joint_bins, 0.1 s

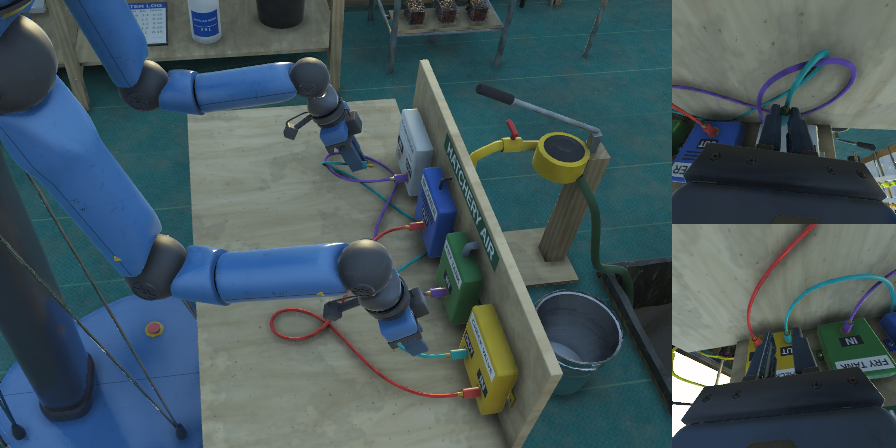R joints 20 15 97 9 -88 -19, 588 -362 919, 43 1 -90, -1 100 0, 25. L joints -12 9 95 1 -78 -2, 582 102 870, 44 -12 -89, 25 97 0, 14. Torso joints 711. Base. Camera 326 -930 1864, 14 65 -75, 99 -16 5

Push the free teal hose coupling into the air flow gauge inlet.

128 128 128 128 128 128 69 128 133 119 122 131 142 0 128 128 128 128
